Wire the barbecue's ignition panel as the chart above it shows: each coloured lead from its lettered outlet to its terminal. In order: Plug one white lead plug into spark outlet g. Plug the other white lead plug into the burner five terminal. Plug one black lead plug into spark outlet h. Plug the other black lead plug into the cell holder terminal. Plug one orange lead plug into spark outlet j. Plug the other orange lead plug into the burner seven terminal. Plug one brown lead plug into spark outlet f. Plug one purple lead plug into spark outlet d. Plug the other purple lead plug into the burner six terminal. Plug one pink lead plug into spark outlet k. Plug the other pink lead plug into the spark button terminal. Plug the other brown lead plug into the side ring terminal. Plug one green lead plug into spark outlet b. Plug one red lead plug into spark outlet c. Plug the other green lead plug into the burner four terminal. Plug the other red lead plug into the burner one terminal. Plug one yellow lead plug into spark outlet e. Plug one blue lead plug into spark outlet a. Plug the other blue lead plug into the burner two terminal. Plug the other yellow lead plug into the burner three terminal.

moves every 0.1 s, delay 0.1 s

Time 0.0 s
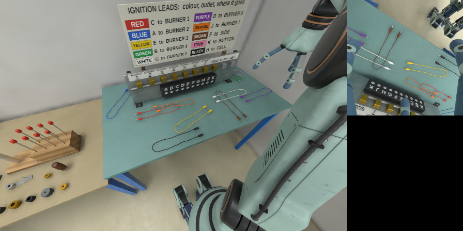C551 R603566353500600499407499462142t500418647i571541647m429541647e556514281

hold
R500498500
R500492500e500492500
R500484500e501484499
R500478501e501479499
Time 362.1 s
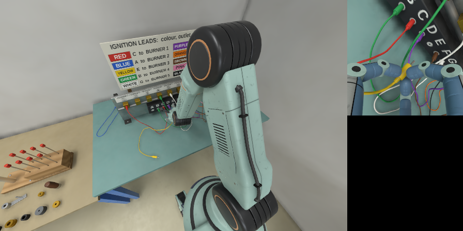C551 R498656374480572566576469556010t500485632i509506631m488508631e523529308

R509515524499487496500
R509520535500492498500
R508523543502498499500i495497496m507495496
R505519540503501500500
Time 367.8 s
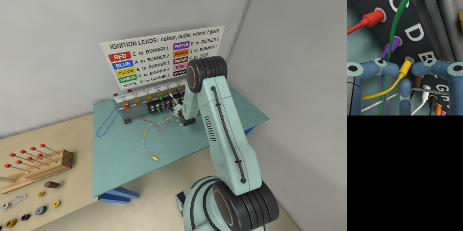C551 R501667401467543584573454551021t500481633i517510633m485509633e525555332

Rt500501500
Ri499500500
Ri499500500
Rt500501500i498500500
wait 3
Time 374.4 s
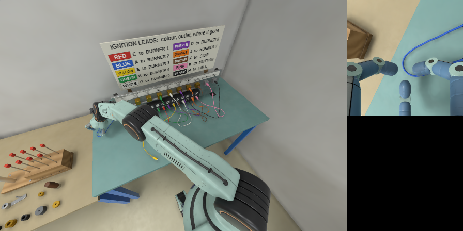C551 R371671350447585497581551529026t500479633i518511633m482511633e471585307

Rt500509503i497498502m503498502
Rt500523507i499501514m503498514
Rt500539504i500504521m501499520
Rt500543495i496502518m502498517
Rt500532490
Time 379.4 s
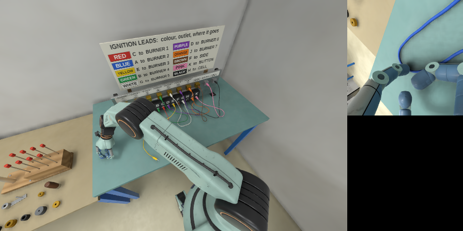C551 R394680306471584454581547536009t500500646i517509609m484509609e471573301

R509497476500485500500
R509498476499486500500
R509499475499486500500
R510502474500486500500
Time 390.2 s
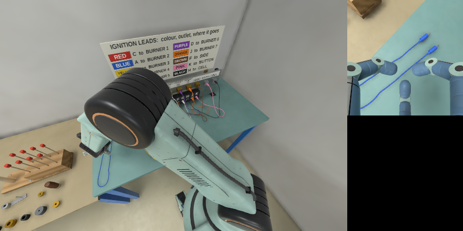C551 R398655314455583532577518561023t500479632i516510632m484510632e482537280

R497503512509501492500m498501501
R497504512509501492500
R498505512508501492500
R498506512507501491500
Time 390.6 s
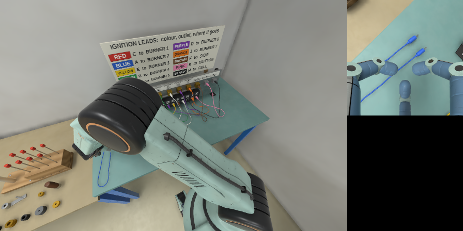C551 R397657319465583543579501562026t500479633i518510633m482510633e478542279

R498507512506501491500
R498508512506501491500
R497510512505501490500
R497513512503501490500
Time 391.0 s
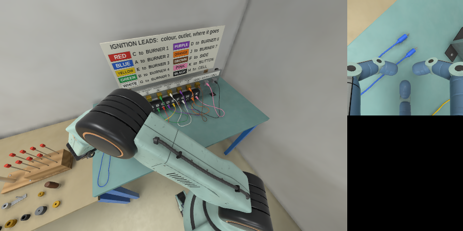C551 R396661325478584550578484560026t500479633i518510633m482511633e472548279

R498518511502502491500
R499522511501502492500
R498521508501501494500
R499517504
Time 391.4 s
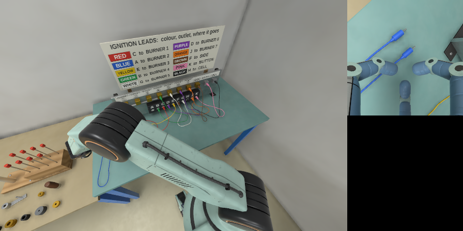C551 R396669329490585552577474558026t500479633i518510633m482511633e467559281

R500510501
hold
hold
hold
hold
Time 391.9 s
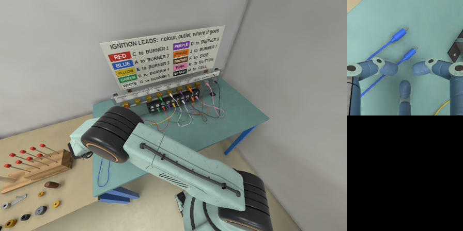C551 R396672329490585552577473558026t500479633i518510633m482511633e466560281

hold
R499500500
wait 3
R499506513499497500500
R497512525499493500500
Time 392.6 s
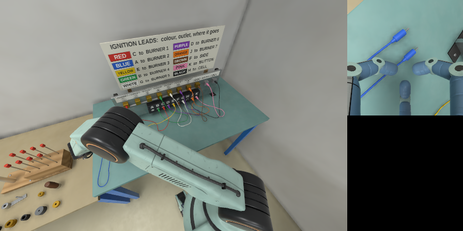C551 R395672330489585552577474559026t500479633i518510633m482511633e466561283

R498516526500492500500
R498516518500493500500
R499515509500496500500
R500513504
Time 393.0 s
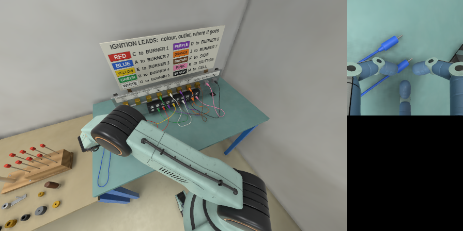C551 R394679339485585550570474566026t500479633i518510633m482511633e466567288

R500510502
R499506501t500501500i499500500m501500500
R500504500t500503499i496498498m504498498
R500503500t500505500i496498500m504497500
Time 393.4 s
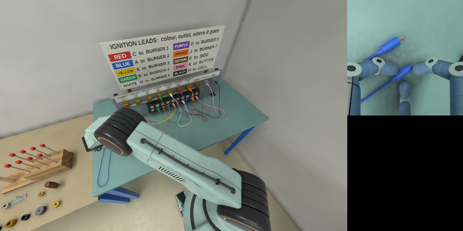C551 R394682340484585550570474566025t500480633i518510633m482511633e465569288

R500503500i496498500m504497500
R500503500t500504501i496498501m503498501
Rt500504500i496498500m504497500
Rt500504500i500499500m504497500
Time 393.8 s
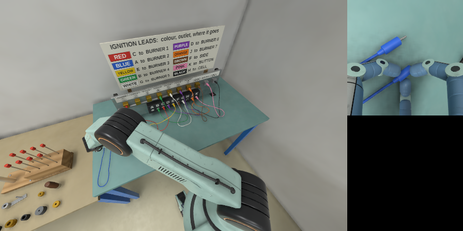C551 R394683340484585550570474566015t500485633i514508633m487508633e465570289

R500500500t500500499i499499499m500499499
R500497500t500502498i495497497m504497497
R500493500t500503497m504497496
R501489500i495497497m505496496
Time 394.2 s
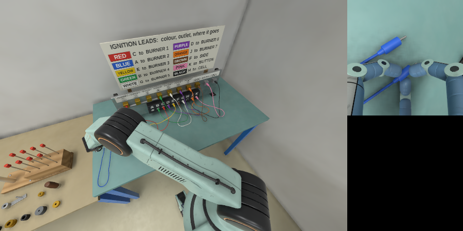C551 R394682340484585550570474566011t500486632i511506631m488508632e465568288

R500485500i498499499m504496497
R500483500t500504498i498499499m505496496
R500483500t500505497i498499499m506495495
R500484500
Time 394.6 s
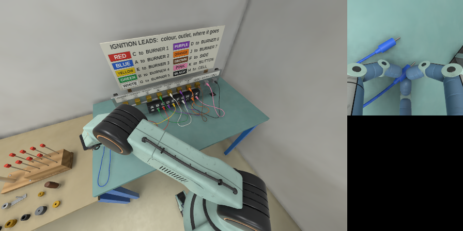C551 R394675340484585550570474567009t500486632i509505630m489508632e467564288

R500490500i498499500m506494495
Ri499499500
hold
hold
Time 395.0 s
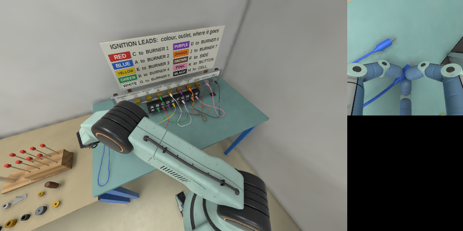C551 R394672340484585550570474567008t500486632i508504629m489508632e468562287

R504488497500499500500
R509475493501498500500
R520463491503498500500t500505497m506493494
R531459493505497499500
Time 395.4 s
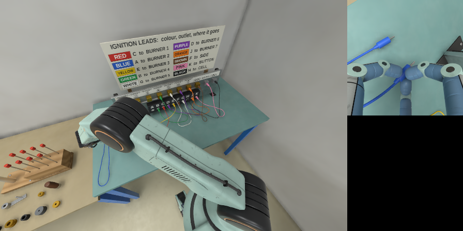C551 R397665338483584551569473568008t500486632i508504629m489508632e473552285

R538464498507495499500i499500501
R541473503509495499500t500506496i498500500m507492493
R541482507508496499500i497499500m508491493
R541487510507496499500t500507496i497499499m508491492
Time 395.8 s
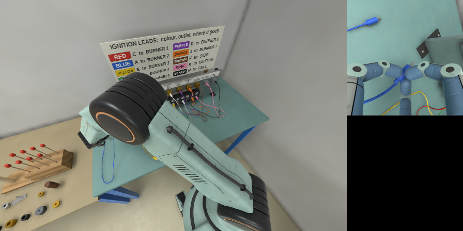C551 R413650338479578559564465569008t500486632i508504630m489507632e485536283

R541492512506496500500t500506496i499500500m507492493
R540495514505497500500t500505497i501500501m506493494
R539498516503497500500
R538501518502498501500m506492494
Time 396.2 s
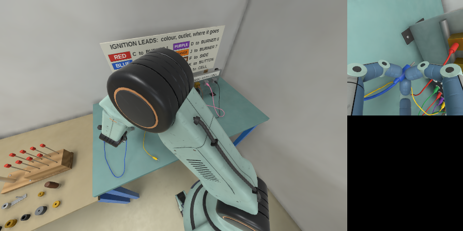C551 R430647344475573564560460569008t500486632i508504630m488507632e495529285

R539504521502499501500i501501501
R538507523501500501500
R537510526499500502500
R537513529499501502500
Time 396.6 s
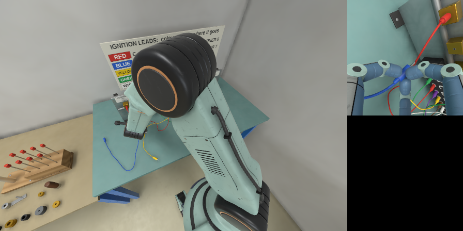C551 R447649353472572564560460570009t500486632i509505630m488507632e502527292

R535518534498502502500
R532523540498503502500
R524528544499505501500
R515532545500506500500t500506496i500500501m507492493
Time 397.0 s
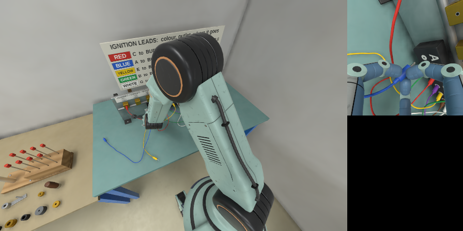C551 R461657368472573563563465569009t500486632i509505630m488507632e505534305

R504528537501504500500t500507495i499499500m508491492
R498520526501502501500i494496495m510494493
R497510513t500508495i493496495
R498503504
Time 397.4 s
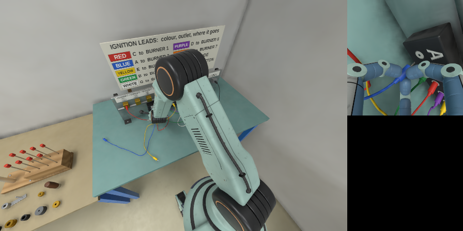C551 R463668382475572564567465565008t500486632i508504629m488507633e503544313

Rt500507496i497498499m509494494
Rt500506497i499500501m507494495
hold
Rm508494494
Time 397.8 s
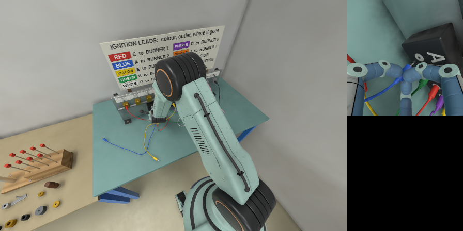C551 R463668383475572565567465565006t500487633i505503627m489508633e503544314

R500500502501501499500t500506496i499499501
R499500505502502497500
R498500506501502498500
R498500505
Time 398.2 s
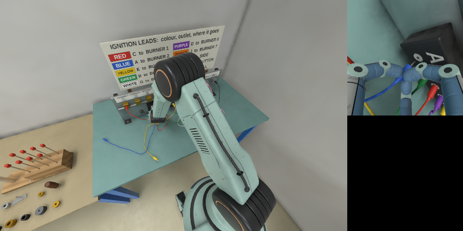C551 R463668384478571566567462563006t500487633i505503627m489508634e502545314

R499501504
R499500504
R498500504
R498500504
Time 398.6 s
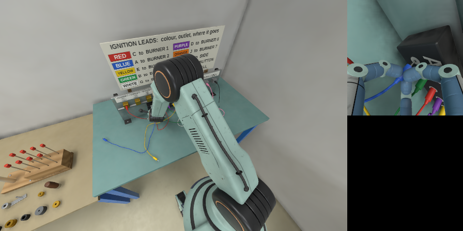C551 R462668386478572566568462563005t500487633i505503627m489508634e501546314

R499500503
Rt500507496i498499501m509493493
Rt500508495i497499500m510492492
Rt500509494i497498499m511492491
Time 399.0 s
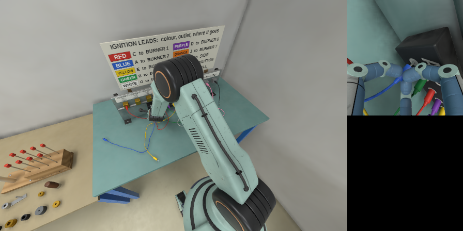C551 R462668387478572566568462563005t500487633i504502627m489508634e501546314

hold
hold
hold
hold
hold
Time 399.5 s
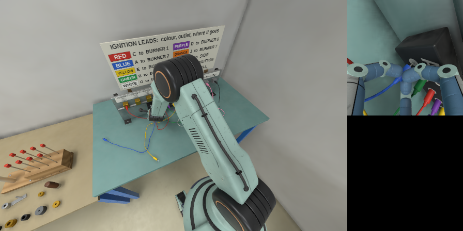C551 R462668387478572566568462563004t500487633i504502627m489508634e501546314

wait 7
R499499503506500502500t500510493i496498498m513491490
R498497505510500503500t500511493i495497498m514491489
R497497505508500503500
hold
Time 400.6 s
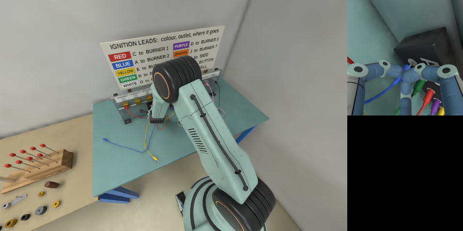C551 R462668387477565572569459560004t500487634i503501626m489508634e500547315

R499499505t500512492m515490488
R499499504i496498498
hold
hold
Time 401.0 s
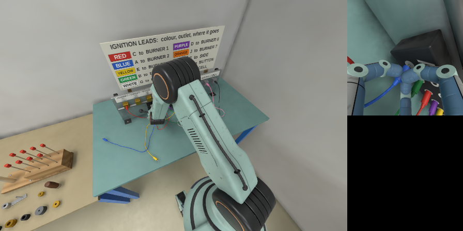C551 R461667388476564573569459559004t500487634i502501626m489508634e500548315

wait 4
Rt500508494i500500501m511493491
R499499502t500501497i507504505m503497496
R500499501t500496499i512507506m497501498
R501500500502500501500t500496499i513508507m496501499
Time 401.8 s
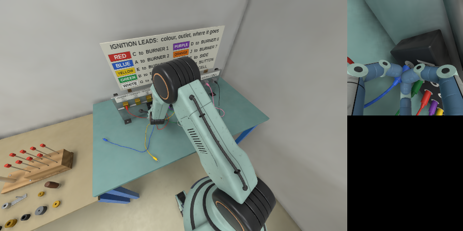C551 R461667388476564573569459559006t500486633i505503628m488508633e500547315

R502501496507499503500t500496499m496501499
R503501494512498506500i509505504m496501500
R504502492515497508500t500499500
R504502492514497508500t500501500i501500500
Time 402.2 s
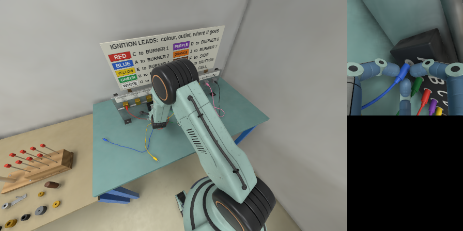C551 R462667386471553580571456555020t500482632i516509633m485509632e498552317

R502501494509498505500i499499500
Rt500501500i498499499
R500500499501500501500
Rm501500500
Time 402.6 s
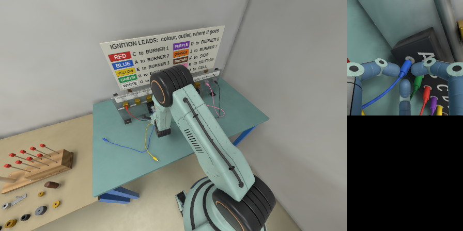C551 R463667384466542584572454552020t500483632i516509633m484509632e497555319

hold
Rt500504500i496498500m504498500
R500500499
R501500499t500504500i496498500m504498500
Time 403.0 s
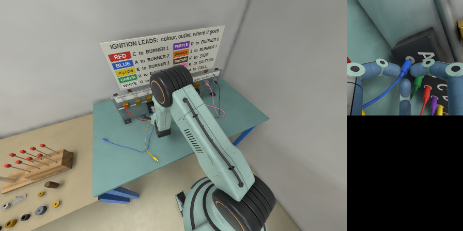C551 R463667384466542584572455552014t500486632i513508633m486508632e497555318

R500500500t500504500i496497500m504498500
Rt500504500i496497500m504498500
R499500502t500504500i496497500m504498500
R499500503t500502500i495498500m502499500
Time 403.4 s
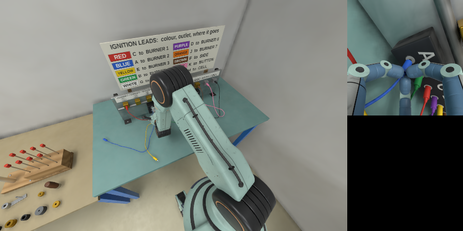C551 R463667384466542584572455552005t500489633i508504633m490506633e497555319

R499500504t500499500i495498500m499500500
R498500505t500500499i499500500m501499500
R497500507t500504497i496497496m506497496
R497499508t500505498
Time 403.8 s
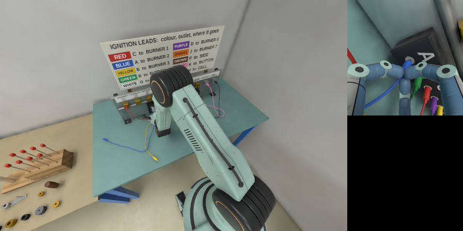C551 R462667385466543584572455552004t500489632i506504633m489506632e497555319

R496499509
R495499510i496498497
R495499511
R496500511
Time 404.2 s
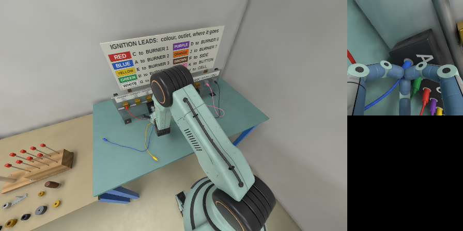C551 R462667387466543584572455552004t500489632i506504632m489506632e497555319

hold
hold
R499500505t500504499i497498498
R500500501t500499500i502501500m503499499
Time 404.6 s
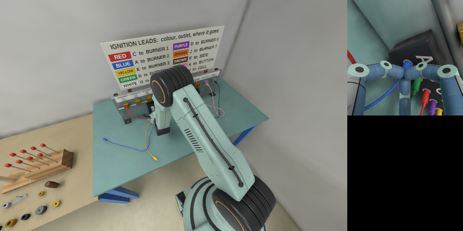C551 R462667387466543584572455552004t500489632i506503632m489506632e497555319

R501501499t500494501i509505501m497502500
R501500499
R501498496t500492500i509505501m493504500
R502495493m493504501
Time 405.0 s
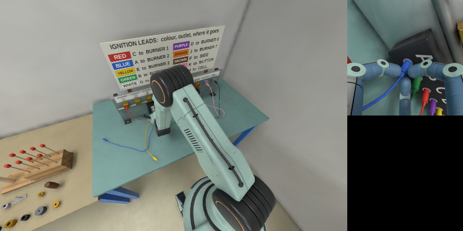C551 R462666385466542584572455552016t500483633i514508632m486508632e498555318

R505490489t500496500i504503500m493504501
R506484483m497502500
R505473471499498500500i502501500m500501500
R501464462498495499500m501499500
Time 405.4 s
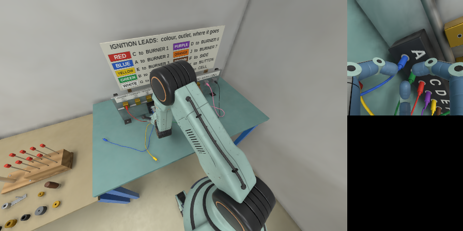C551 R464659377465543583572455553026t500479633i517511632m481511632e499547313

R490462457495491499500
R477466457491488498500
R465474460489486497500
R456481464488484495500
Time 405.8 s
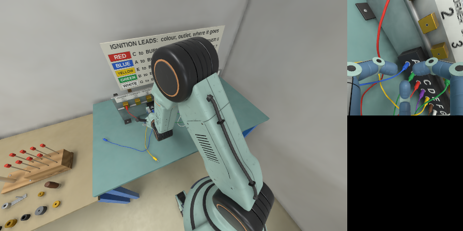C551 R455645359454552572561460568026t500479633i518510632m481510633e505529298

R450489468488482494500
R446495471488482492500
R445501475489482491500
R442506478489482490500
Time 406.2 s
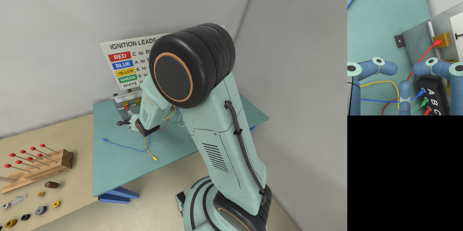C551 R433643346445568549537467587026t500479633i518510632m481510633e504525291

R442512481490483489500
R442517482492484488500
R444523484494485487500
R446528486495487487500
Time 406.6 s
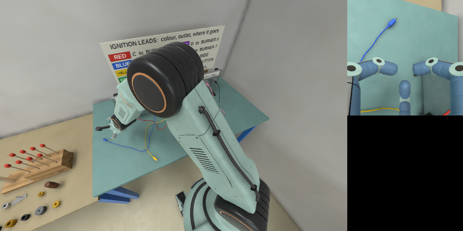C551 R409651338450582527510474596026t500479633i518510632m481510633e492535292

R450536488496489488500
R458542492497491490500
R474538496499495494500
R487530498499498497500
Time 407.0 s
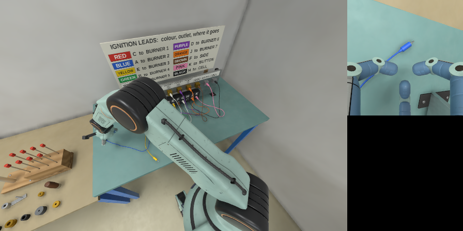C551 R392668334461590518494478597026t500479633i518510632m481510633e477554295

R496516499
R499506500
hold
hold
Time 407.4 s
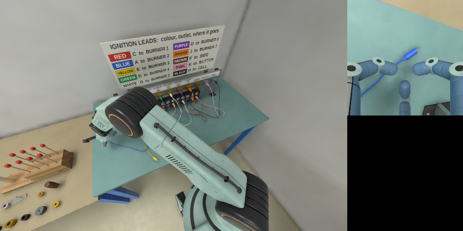C551 R391672334461591517493479598026t500479633i518510632m481510633e474557295

R490506505501499502500
R481512509502497504500
R481516509502497504500
R486515507502497504500
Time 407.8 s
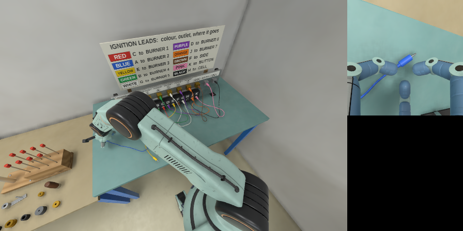C551 R385676337457589517491477597026t500479633i518510632m481510633e472564297

R493514503
R497513501501499502500
R498510500
R499507500m501500500
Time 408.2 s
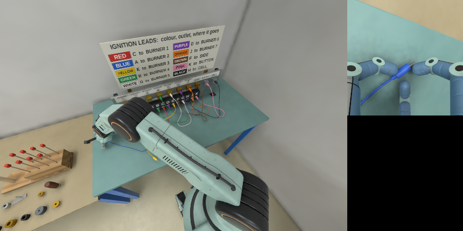C551 R382682338454587518490475596026t500479633i518510632m481510633e470569298

R500504500t500503498i497498498m504498498
R501503500t500505500i496498500m504498500
R501503500m504498500
R500503500t500503501i497498501m503498501
